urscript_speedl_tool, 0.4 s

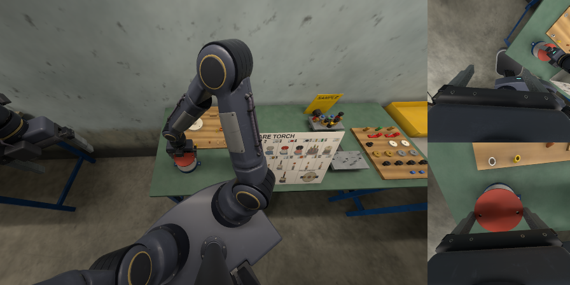R -149 654 315, 0 100 0, 100 0 4, 107. L -408 357 165, 0 100 0, 85 0 52, 110. Base. Head -32 59. Camera 766, 0 86 52, 100 0 0

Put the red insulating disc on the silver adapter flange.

speedl(in_tool([0.000, 0.001, 0.019, 0.00, 0.00, 0.00]), a=5) # right
rq_move(28) # right
speedl(in_tool([0.000, 0.000, 0.000, 0.00, 0.00, 0.00]), a=5) # left
rq_move(0) # left
set_base([0.000, 0.000, 0.000])
set_head([0.00, 0.00])
